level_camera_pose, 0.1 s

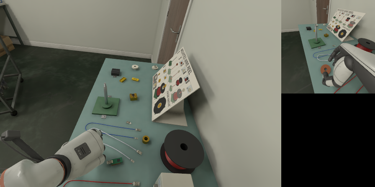R -168 507 238, -32 89 32, 72 2 69, 30, tips 22 30 165, 22 102 165, 9 62 103, -14 57 92, -30 56 83. Base. Camera 574, 8 66 75, 99 -11 0
R458627309468589532572502569030t500500500i500500500m500500500r500500500l500500500 B500500500

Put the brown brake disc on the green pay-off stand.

R461632310469589533573500568036t500496500i500503501m500500502r500500502l500500502
